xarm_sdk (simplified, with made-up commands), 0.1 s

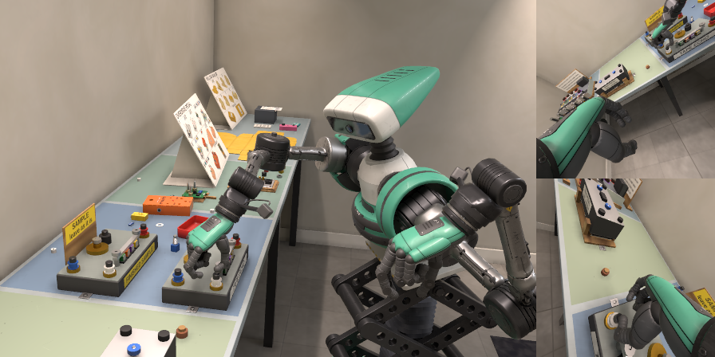R 584 211 74, -1 -1 -100, 90 43 -1, 16, tips 17 25 106, 17 68 108, 6 44 72, -10 40 64, -22 40 57. L 291 550 225, 1 0 -100, -98 17 -1, 32, tips 15 -23 124, 24 -70 126, 6 -70 125, -10 -41 66, -21 -39 60. Base. Camera 673 1244 663, -19 -93 -33, -98 19 5
right.set_servo_cartesian([584.1, 211.0, 74.1, -179.4, 0.2, 115.3])
right.set_gripper_position(139)
right.move_thumb(17.4, 25.4, 106.3)
right.move_index(17.4, 68.2, 107.8)
right.move_middle(6.2, 43.9, 72.3)
right.move_ring(-10.0, 39.9, 63.9)
right.move_little(-22.1, 40.2, 56.9)
left.set_servo_cartesian([290.9, 550.3, 224.7, -179.7, -0.1, -100.0])
left.set_gripper_position(284)
left.move_thumb(15.3, -23.1, 124.3)
left.move_index(23.7, -70.4, 125.8)
left.move_middle(6.4, -70.0, 125.3)
left.move_ring(-9.6, -40.5, 65.9)
left.move_little(-21.3, -38.9, 59.9)
base.move(0.0, 0.0, 0.0)

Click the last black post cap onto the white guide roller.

right.set_servo_cartesian([584.9, 211.8, 68.6, -179.6, 0.2, 115.3])
right.set_gripper_position(140)
right.move_thumb(17.3, 25.5, 106.1)
right.move_index(17.3, 68.4, 107.7)
right.move_middle(6.2, 43.9, 73.7)
right.move_ring(-10.0, 40.4, 65.1)
right.move_little(-22.0, 40.2, 57.6)
left.set_servo_cartesian([290.9, 550.0, 224.9, -179.6, -0.1, -100.0])
left.move_thumb(14.8, -22.9, 124.3)
left.move_index(23.7, -70.3, 125.7)
left.move_middle(6.4, -69.8, 125.5)
left.move_ring(-9.6, -40.6, 66.0)
left.move_little(-20.8, -38.8, 59.1)
base.move(-0.1, -0.1, 0.0)
